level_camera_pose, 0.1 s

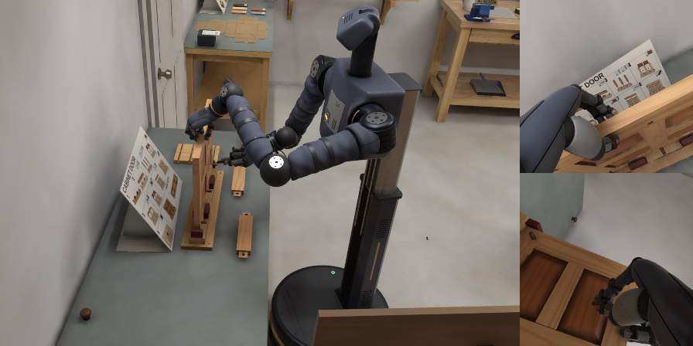R -68 982 1501, -93 31 22, -25 -6 -97, 0, tips 14 41 124, 23 48 125, 6 57 125, -10 43 56, -22 42 51. L -158 908 1532, 0 99 17, 100 0 -2, 18, tips 16 -30 125, 24 -62 125, 6 -63 125, -10 -43 56, -22 -41 51. Base. Camera 1268, 3 56 82, 100 -5 0
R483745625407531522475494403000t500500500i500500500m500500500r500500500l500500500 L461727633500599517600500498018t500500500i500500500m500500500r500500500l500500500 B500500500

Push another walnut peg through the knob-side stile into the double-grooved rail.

R481740613402516512487497401000t499508497i501504501m500492496l501499501 L461727633500599517600500497003t502488497i499508497m500505498r500501500
